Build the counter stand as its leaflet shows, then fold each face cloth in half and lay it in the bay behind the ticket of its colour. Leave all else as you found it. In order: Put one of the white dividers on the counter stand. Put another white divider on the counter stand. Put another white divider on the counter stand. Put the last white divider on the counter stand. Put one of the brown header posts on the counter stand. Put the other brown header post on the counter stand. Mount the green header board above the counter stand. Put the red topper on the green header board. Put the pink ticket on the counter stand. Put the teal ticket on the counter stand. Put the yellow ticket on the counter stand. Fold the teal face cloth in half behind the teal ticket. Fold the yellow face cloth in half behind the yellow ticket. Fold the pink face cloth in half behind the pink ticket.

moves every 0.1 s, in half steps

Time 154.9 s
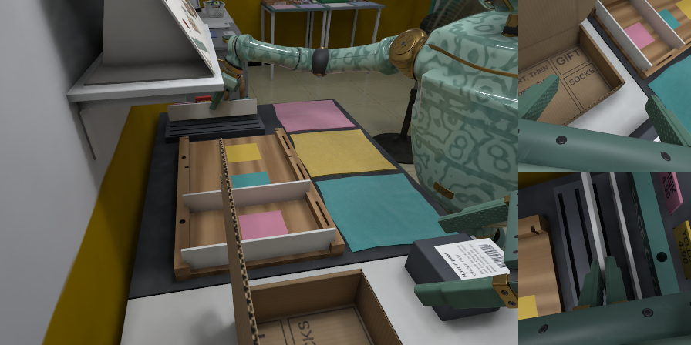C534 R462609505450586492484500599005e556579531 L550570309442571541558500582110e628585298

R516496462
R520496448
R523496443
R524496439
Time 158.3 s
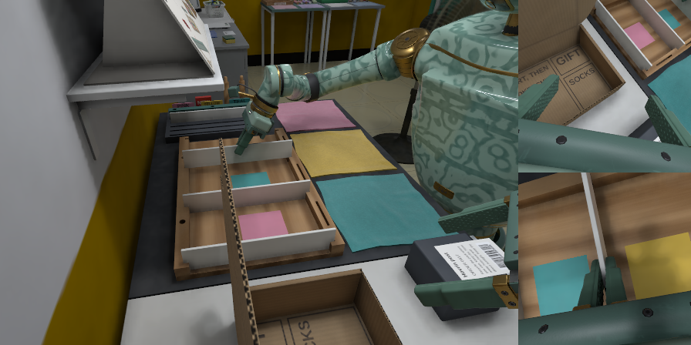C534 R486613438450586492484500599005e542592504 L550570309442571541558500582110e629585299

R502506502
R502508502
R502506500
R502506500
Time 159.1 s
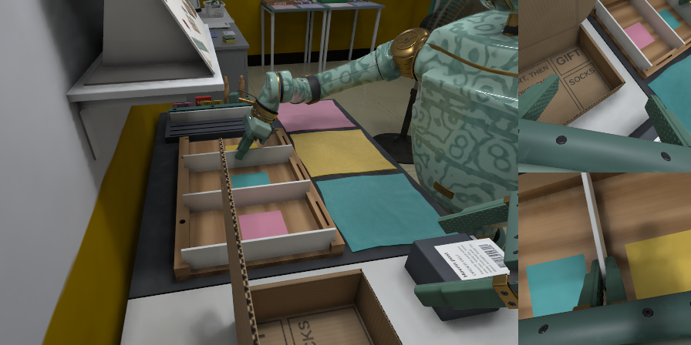C534 R486617438450586492484500599005e543594504 L550570309442571541558500582110e629585299

R502502500
R502502500
R500502500
R500502502
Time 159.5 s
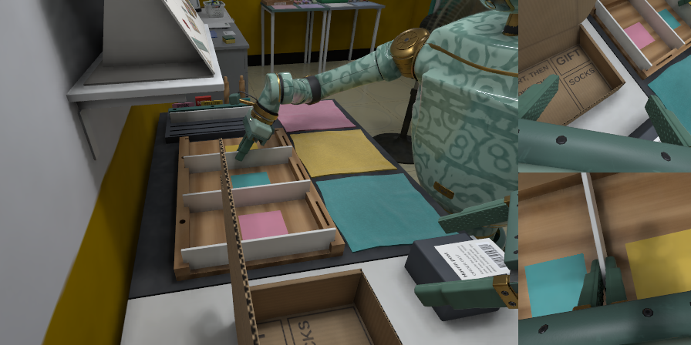C534 R486618438450586492484500599005e544594504 L550570309442571541558500582110e629585299

R500504502
R502506500
R502508500
R502510500
R500498500
hold
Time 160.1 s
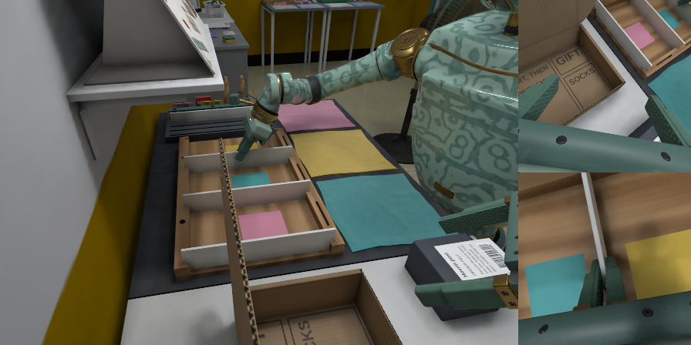C534 R486618438450586492484500599005e544594504 L550570309442571541558500582110e629585299

hold
hold
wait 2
R502500502500500500515
hold
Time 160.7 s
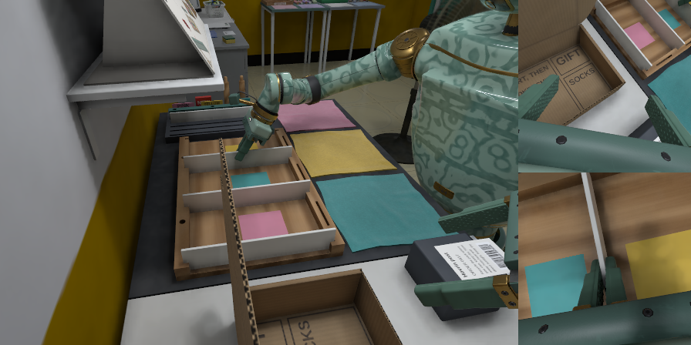C534 R486618438450586492484500599010e544594504 L550570309442571541558500582110e629585299

hold
hold
hold
hold
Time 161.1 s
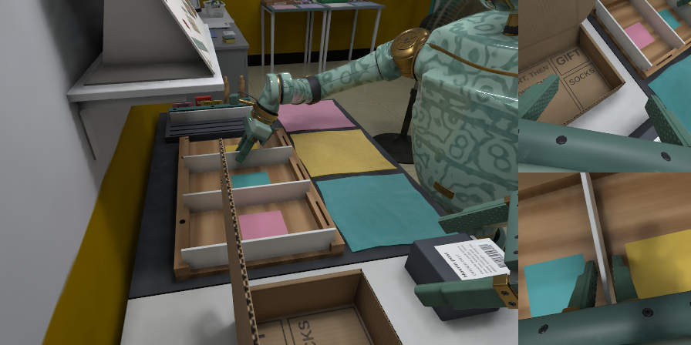C534 R486618439450586492484500599020e544594504 L550570309442571541558500582110e629585299

R502482500
R502464498
R504452501
R505450509
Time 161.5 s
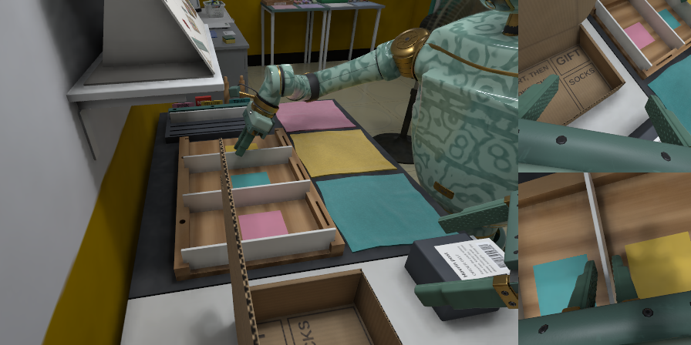C534 R486611438450586491484500599020e542591504 L550570309442571541558500582110e629585299

R495458536
R484470564
R480486576
R479496574
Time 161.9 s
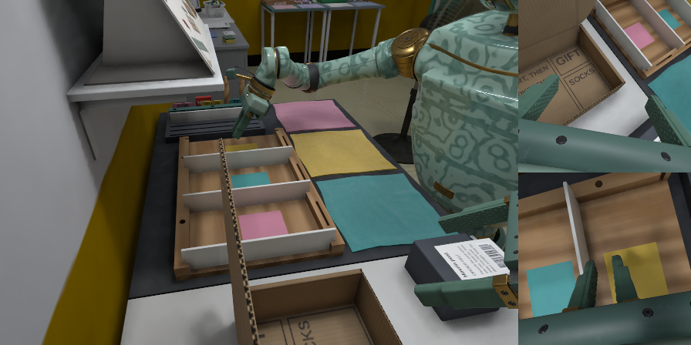C534 R483605450450586491484500599020e544586512 L550570309442571541558500582110e629585299

R475498571
R475500573
R475500573
R475500573e523492534
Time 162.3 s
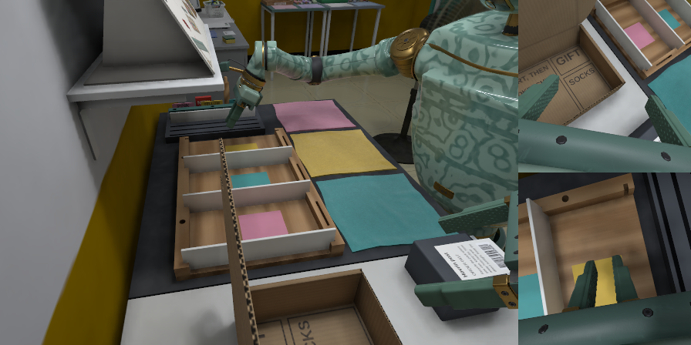C534 R478605466450586491483500599020e549583522 L550570309442571541558500582110e629585299

R473500573
R473500573
R475500573
R474502575
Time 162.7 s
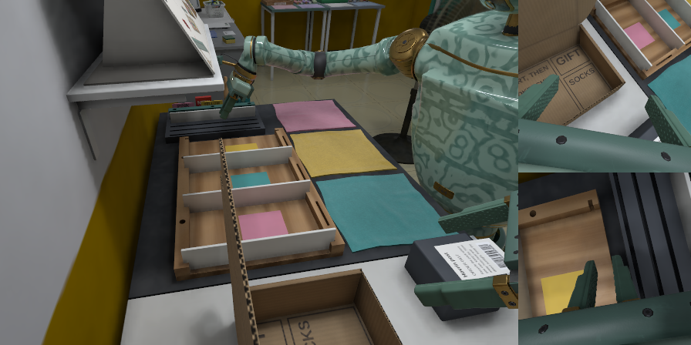C534 R472605482450586491483500599020e554580529 L550570309442571541558500582110e629585299

R474502575
R475502573
R475504571
R477504571
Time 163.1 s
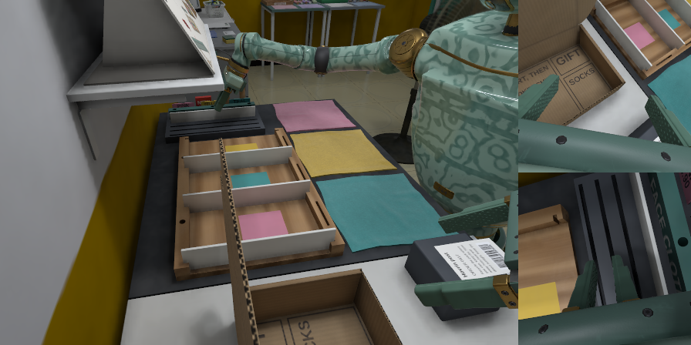C534 R466606499450586491483500599020e557578532 L550570309442571541558500582110e629585299

R482508566502500500500
R485512560
R488512549
R493510533
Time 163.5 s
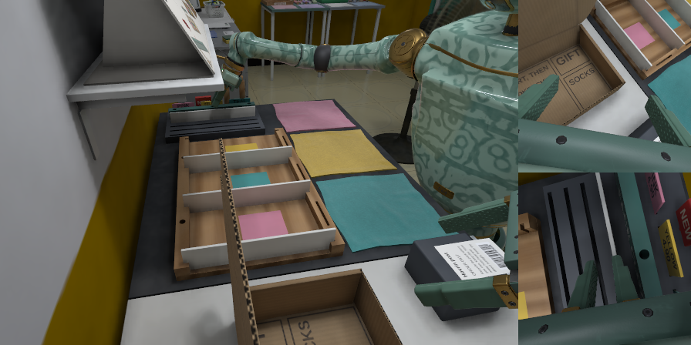C534 R462609512451587491483500599020e558577534 L550570309442571541558500582110e629585299

R497504518
hold
hold
hold
